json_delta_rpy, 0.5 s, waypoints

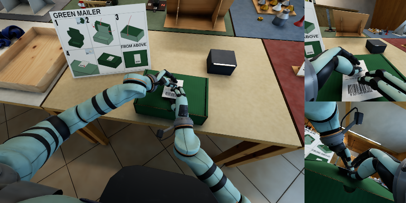R 459 7 110, 80 40 -45, 55 -17 82, 20, tips 12 21 104, 18 53 106, 4 53 105. L 517 4 104, 12 -76 -64, -99 -14 -1, 13, tips 13 -30 104, 17 -49 106, 4 -61 109. Base. Head 11 50. Camera 139 15 558, 52 12 -85, 19 -98 -3

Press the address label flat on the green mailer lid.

{"right": {"position": {"x": -14.4, "y": 0.6, "z": 0.2}, "grip": 0.21, "thumb": {"thumb_x": 2.2, "thumb_y": 2.9, "thumb_z": 0.1}, "index": {"index_x": 0.0, "index_y": -0.1, "index_z": 0.0}, "middle": {"middle_x": 0.0, "middle_y": -0.4, "middle_z": 0.3}}, "left": {"position": {"x": -2.5, "y": -0.2, "z": -5.4}, "rotation": {"roll": 0.3, "pitch": 0.7, "yaw": 0.0}, "grip": 0.07, "thumb": {"thumb_x": 0.2, "thumb_y": 0.1, "thumb_z": 0.4}, "index": {"index_x": 0.0, "index_y": -0.2, "index_z": 0.1}, "middle": {"middle_x": -0.8, "middle_y": 15.3, "middle_z": -3.8}}, "base": {"forward": -0.2, "left": 0.1, "turn_left": 0.0}}
